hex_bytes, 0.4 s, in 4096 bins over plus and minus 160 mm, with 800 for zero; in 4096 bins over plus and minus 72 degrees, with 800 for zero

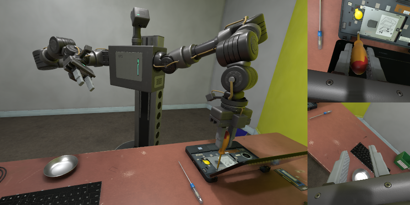R -244 115 513, 54 46 -71, -43 -57 -70, 36. L 240 258 393, 0 100 0, 97 0 23, 25. Camera 389, 2 32 95, 100 -5 0

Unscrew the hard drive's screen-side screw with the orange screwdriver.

800800800800800800AB27EE80780B800800800FFF
